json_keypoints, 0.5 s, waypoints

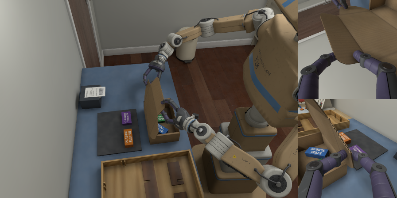R 598 -131 169, 45 84 -31, 88 -47 0, 0, tips 0 -8 145, 0 9 146. L 538 107 254, 60 -76 -25, 9 38 -92, 24, tips 0 19 146, 0 -21 147. Base. Camera 615 752 1041, -1 -66 -75, -100 3 0
{"right": {"points": [544.0, -231.5, 205.9, 589.1, -126.3, 168.5, 606.7, -135.7, 168.6], "thumb": [0.0, -7.6, 145.4], "index": [0.0, 8.5, 146.4]}, "left": {"points": [466.2, 198.8, 284.4, 539.6, 115.6, 233.8, 535.8, 99.1, 273.9], "thumb": [0.0, 19.1, 146.3], "index": [0.0, -21.0, 147.0]}, "base": [0.0, 0.0, 0.000]}

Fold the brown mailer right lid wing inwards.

{"right": {"points": [538.4, -231.5, 204.6, 583.4, -126.2, 167.5, 601.0, -135.6, 167.5], "thumb": [0.0, 4.8, 139.8], "index": [0.0, -10.6, 137.3]}, "left": {"points": [443.6, 196.5, 236.3, 524.2, 113.7, 200.9, 505.1, 95.5, 211.1], "thumb": [0.0, 18.9, 146.5], "index": [0.0, -14.8, 145.9]}}
